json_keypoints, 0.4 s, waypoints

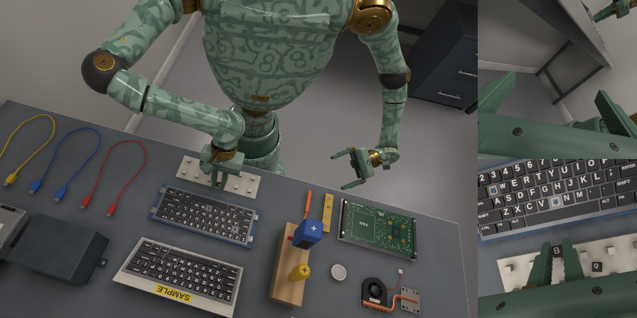R 448 -101 903, 32 -6 -95, -18 -98 0, 15. L 281 331 747, 46 -88 -9, -74 -44 51, 110. Base. Camera 786 -64 1658, -49 2 -87, -8 99 7
{"right": {"points": [409.3, -93.7, 1016.3, 450.9, -83.2, 902.9, 444.6, -117.8, 902.8]}, "left": {"points": [225.8, 436.7, 758.4, 232.9, 302.2, 780.4, 329.1, 359.3, 714.2]}, "base": [0.0, 0.0, 0.000]}

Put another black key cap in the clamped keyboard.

{"right": {"points": [473.7, -113.4, 1005.6, 514.8, -111.1, 892.5, 511.1, -130.8, 892.5]}, "left": {"points": [225.6, 436.8, 758.0, 232.7, 302.3, 779.9, 328.9, 359.4, 713.7]}, "base": [0.2, 0.0, 0.000]}
